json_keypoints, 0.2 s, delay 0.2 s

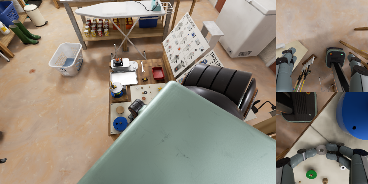R 296 -281 828, 0 0 -100, 100 4 0, 20, tips 0 -21 129, 12 16 130, -12 16 130. L 552 337 1086, 0 0 -100, 0 -100 0, 126, tips 0 75 145, 12 -74 147, -12 -74 147. Base. Head -50 57. Camera 99 -53 1674, 35 -42 -84, -76 -64 0
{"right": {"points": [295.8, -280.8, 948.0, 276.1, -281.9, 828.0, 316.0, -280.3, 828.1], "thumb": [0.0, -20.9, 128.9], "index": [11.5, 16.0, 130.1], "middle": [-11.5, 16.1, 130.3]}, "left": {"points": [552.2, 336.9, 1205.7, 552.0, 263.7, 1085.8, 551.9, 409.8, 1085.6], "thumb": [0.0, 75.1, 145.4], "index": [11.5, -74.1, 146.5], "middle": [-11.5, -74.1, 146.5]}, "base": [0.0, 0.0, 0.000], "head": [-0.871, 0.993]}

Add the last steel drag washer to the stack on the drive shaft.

{"right": {"points": [312.8, -284.8, 996.3, 300.6, -285.6, 876.3, 325.5, -284.6, 876.4], "thumb": [0.0, -17.4, 127.5], "index": [11.5, 13.0, 129.4], "middle": [-11.5, 12.8, 129.4]}, "left": {"points": [552.1, 337.1, 1205.7, 551.9, 263.8, 1085.8, 551.8, 409.9, 1085.5]}, "base": [-0.1, 0.0, 0.000]}
